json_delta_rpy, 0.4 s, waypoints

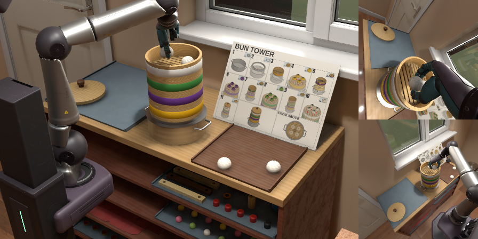R 449 -105 338, 6 -7 -100, 71 71 0, 37, tips 15 19 124, 23 72 125, 7 71 125, -10 42 59, -22 40 54. Base. Camera -808 -1115 1045, 68 52 -52, 59 -81 -5

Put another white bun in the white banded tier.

{"arm": {"position": {"x": 11.4, "y": 47.1, "z": -7.4}, "rotation": {"roll": 0.2, "pitch": -0.1, "yaw": 0.0}, "grip": 0.23, "thumb": {"thumb_x": 0.9, "thumb_y": 4.2, "thumb_z": 0.0}, "index": {"index_x": 0.5, "index_y": -1.6, "index_z": 0.3}, "middle": {"middle_x": -0.1, "middle_y": -1.8, "middle_z": -0.3}, "ring": {"ring_x": -0.3, "ring_y": -0.6, "ring_z": 0.5}, "little": {"little_x": 0.4, "little_y": 0.0, "little_z": 0.0}}, "base": {"forward": 0.0, "left": -0.1, "turn_left": 0.0}}
